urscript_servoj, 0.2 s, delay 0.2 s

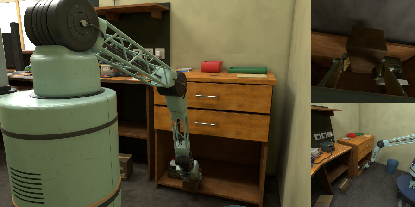R joints 9 107 61 -12 -31 4, 1005 -118 114, 69 0 -73, 0 100 0, 84. Torso joints 16. Base. Camera -511 -485 987, 90 37 -22, 38 -92 -1
servoj([0.1575, 1.8699, 1.0567, -0.2067, -0.5455, 0.0627])
rq_move(133)
set_torso([0.016])
set_base([0.000, 0.000, 0.0000])

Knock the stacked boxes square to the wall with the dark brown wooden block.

servoj([0.1192, 1.8717, 1.0586, -0.1532, -0.5635, 0.0431])
rq_move(152)
set_base([0.000, 0.000, 0.0001])
